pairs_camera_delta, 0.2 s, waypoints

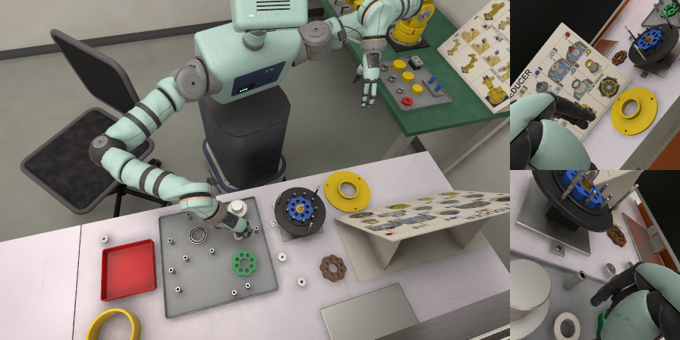R -49 177 805, -1 51 86, 93 33 -18, 30, tips 13 10 105, 13 69 105, 5 37 63. L 311 -230 820, -1 51 86, -12 -86 50, 81, tips 13 10 103, 18 -89 104, 3 -90 105. Base. Camera 832, 1 -50 -86

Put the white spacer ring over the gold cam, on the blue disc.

R: position x=+1 y=-1 z=+0 rotation rx=+0.0 ry=+0.0 rz=+0.0 grip=-1 thumb thumb_x=+0 thumb_y=+0 thumb_z=+0 index index_x=+0 index_y=+0 index_z=+0 middle middle_x=+0 middle_y=+0 middle_z=+0 | L: position x=+0 y=+0 z=+0
